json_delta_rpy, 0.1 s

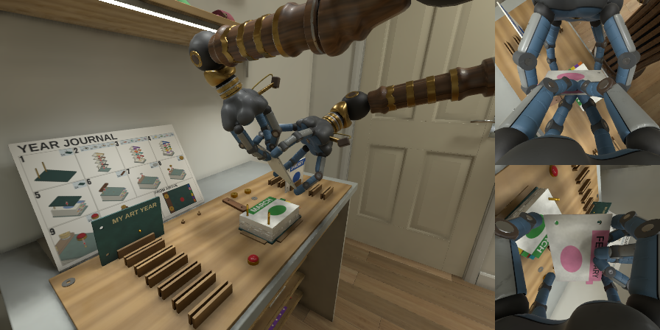R 556 -27 981, 48 69 -54, 78 -7 62, 164, tips 0 -92 179, 88 0 178, 0 91 179, -87 0 179. L 572 0 1017, -30 -43 -85, -92 -9 38, 5, tips 0 12 178, 12 0 178, -1 -13 178, -12 -1 179. Base. Camera 249 504 1168, 59 -75 -30, -79 -61 -1

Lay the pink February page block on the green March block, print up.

{"right": {"position": {"x": 0.3, "y": -0.5, "z": 0.1}, "rotation": {"roll": 0.1, "pitch": -0.5, "yaw": 0.0}, "grip": 0.80, "thumb": {"thumb_x": 0.0, "thumb_y": 1.5, "thumb_z": 0.0}, "index": {"index_x": -1.4, "index_y": 0.0, "index_z": 0.9}, "middle": {"middle_x": 0.0, "middle_y": -1.1, "middle_z": 0.0}, "ring": {"ring_x": 1.7, "ring_y": 0.0, "ring_z": 1.0}}, "left": {"grip": 0.00}}
